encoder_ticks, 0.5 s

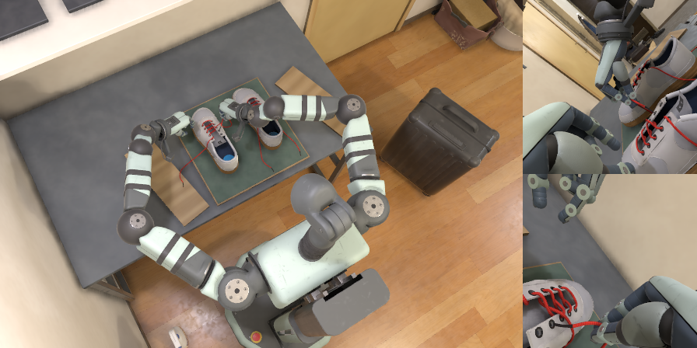R joints 98 29 84 96 52 27 -44, 600 -46 888, 16 14 -98, 95 25 19, 0, tips 11 35 106, 14 42 105, 5 37 56, -8 35 49. L joints 106 34 66 73 23 -40 -96, 602 85 926, 5 -29 -96, -27 92 -30, 8, tips 12 -24 105, 13 -54 105, 6 -36 62, -8 -34 56. Torso joints 639. Base. Camera -30 280 2260, 27 -23 -94, -51 -86 6
3166,2383,3003,3138,2636,2356,1549,0,11,35,106,14,42,105,5,37,56,-8,35,49,3257,2436,2801,2876,2308,1588,955,8,12,-24,105,13,-54,105,6,-36,62,-8,-34,56,639,0,0,2048

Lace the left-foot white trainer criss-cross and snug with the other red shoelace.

3161,2375,2999,3141,2632,2366,1555,0,14,46,103,15,34,102,5,37,56,-8,35,50,3257,2436,2801,2875,2308,1588,955,8,12,-24,105,13,-54,106,5,-36,62,-8,-33,55,639,0,0,2048
